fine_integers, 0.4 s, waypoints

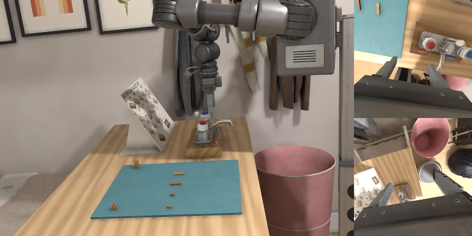R 380 -400 410, 0 0 -100, -97 -23 0, 110. L 395 92 206, 0 0 -100, 23 -97 0, 80. Base. Camera -57 1492 575, 38 -89 -26, -92 -37 -10
38000,-39984,41002,24665,-19412,-63,11000,39454,9214,20610,-31162,-3666,-39,8017,0,0,0

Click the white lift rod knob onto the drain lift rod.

done
